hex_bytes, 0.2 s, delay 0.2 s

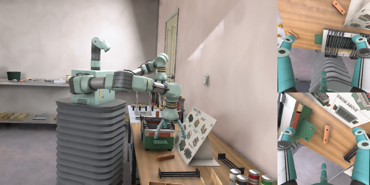R 176 372 1260, -2 99 14, 10 14 -99, 142, tips 0 -88 143, 76 44 143, -76 44 144. L 164 208 1715, 0 100 0, 66 0 -75, 142, tips 0 87 143, 76 -44 143, -76 -44 144. Base. Camera 517, 1 12 99, 100 -4 0

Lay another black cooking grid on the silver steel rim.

82DA528568008008000008008008008008008008008008007FA8017FE800800800000800800800800800800800800800800800800
